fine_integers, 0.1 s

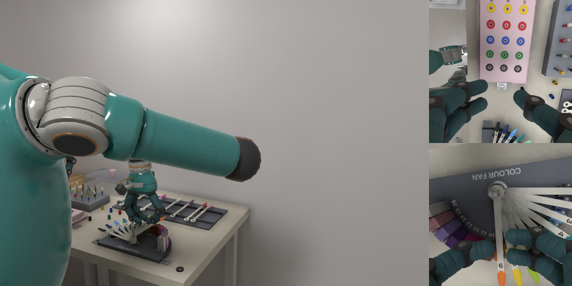R 325 -192 49, -3 -8 -100, 25 97 -9, 10, tips 0 -15 130, 12 13 131, -12 13 131. L 331 79 143, 0 1 -100, 99 -16 0, 29, tips 0 24 146, 12 -22 147, -12 -22 147. Base. Camera -436 -586 474, 94 25 -23, 26 -96 1
32520,-19168,4897,-3891,-30922,1321,1050,0,-1451,12953,1152,1311,13072,-1151,1306,13080,33091,7888,14281,-23940,-20275,-139,2903,0,2368,14571,1152,-2246,14663,-1151,-2246,14662,0,0,0

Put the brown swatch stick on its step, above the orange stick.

35541,-16875,6443,-3690,-30898,1649,644,0,-1251,12902,1151,1161,13022,-1151,1155,13030,33102,7906,14277,-23942,-20275,-136,2900,0,2431,14514,1151,-2237,14681,-1151,-2237,14681,-2,1,0
